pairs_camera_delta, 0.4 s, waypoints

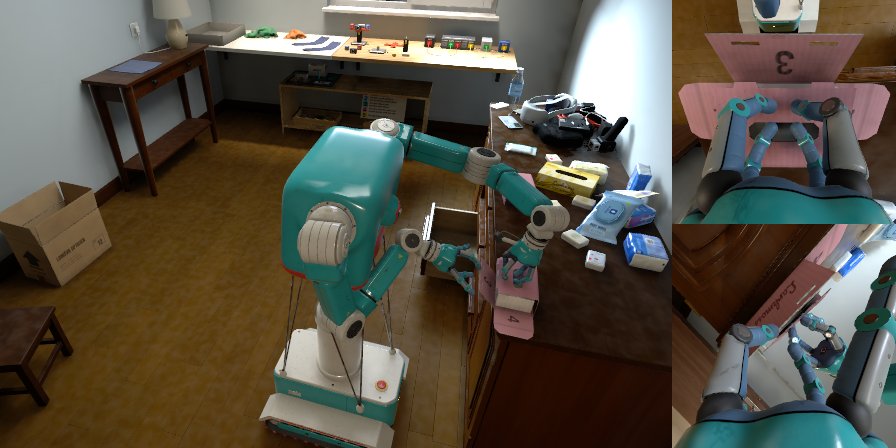R 400 135 1291, 90 41 12, 39 -67 -63, 18, tips 0 -17 123, 98 0 106, 0 15 123, -94 0 110. L 502 147 1274, -22 75 62, -44 -64 63, 25, tips 0 19 122, 20 0 122, 0 -20 121, -20 0 121. Base. Camera 924, 0 -82 -58

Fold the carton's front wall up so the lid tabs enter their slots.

R: position x=+0 y=+0 z=+0 grip=+1 index index_x=+1 index_y=+0 index_z=-1 middle middle_x=+0 middle_y=+0 middle_z=+0 ring ring_x=+1 ring_y=+0 ring_z=+0 | L: position x=+4 y=+0 z=-1 rotation rx=+0.9 ry=-1.2 rz=+1.7 grip=+5 thumb thumb_x=+0 thumb_y=+3 thumb_z=+2 index index_x=+2 index_y=+0 index_z=+2 middle middle_x=+0 middle_y=-2 middle_z=+2 ring ring_x=-2 ring_y=+0 ring_z=+2 | base forward=+0 left=+0 turn_left=+0.0
